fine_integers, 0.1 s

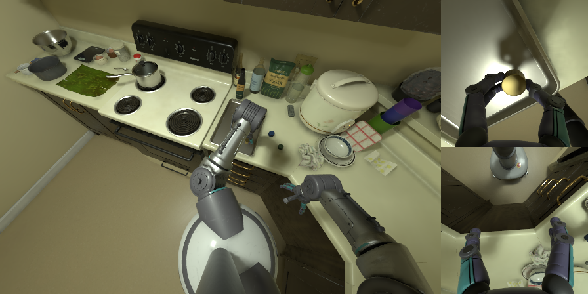R 273 41 224, 0 0 -100, 0 100 0, 83, tips 0 -50 96, 8 49 97, -8 49 97. L 320 392 48, 10 1 -99, 10 -99 0, 22, tips 0 17 96, 8 -17 97, -8 -17 97. Camera 6 60 765, 19 44 -88, 92 -40 0
27277,4064,22438,-20,31411,3,8320,0,-4983,9610,760,4898,9687,-760,4898,9687,32026,39235,4847,-31270,-1594,-1600,2240,0,1719,9563,760,-1652,9653,-760,-1650,9653

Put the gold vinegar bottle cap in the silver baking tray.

27280,4056,22440,-20,31408,3,8320,0,-4982,9610,760,4898,9687,-760,4898,9687,30943,40609,2984,-31246,-1573,-1582,778,0,478,9089,760,-662,9368,-760,-660,9368
